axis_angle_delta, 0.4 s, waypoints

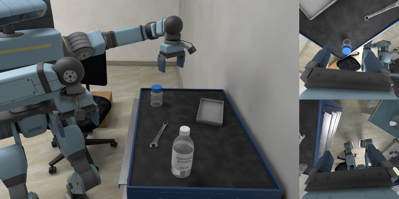R 585 74 344, 0 0 -100, 0 -100 0, 94. L 451 545 392, 0 0 -100, 0 -100 0, 94. Camera 1171 -79 742, -72 51 -48, 58 82 0

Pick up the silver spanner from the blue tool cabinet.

right position: 0.0 0.0 0.0
left position: 2.0 -2.6 -3.5; rotation: 0.00 0.00 1.00 24.6; gripper: 3.6
